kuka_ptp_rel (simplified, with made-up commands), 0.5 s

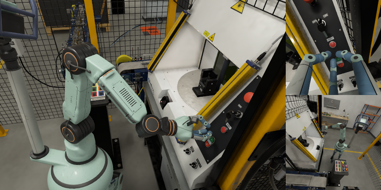R joints 109 6 122 110 47 21, -32 -575 342, 37 -88 -29, -64 -2 -77, 15, tips 0 -15 146, 14 8 146, -13 8 147. Torso joints 235. Base. Camera -564 -414 929, 75 14 -64, 20 -98 2

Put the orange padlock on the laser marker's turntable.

PTP_REL {A1 -2.91, A2 7.80, A3 3.12, A4 14.31, A5 5.61, A6 -15.73}
GRIP(0.0)
SET_thumb({thumb_x 0.0, thumb_y 6.1, thumb_z 0.0})
SET_index({index_x -5.5, index_y -3.6, index_z 0.2})
SET_middle({middle_x 6.5, middle_y -2.7, middle_z 0.2})
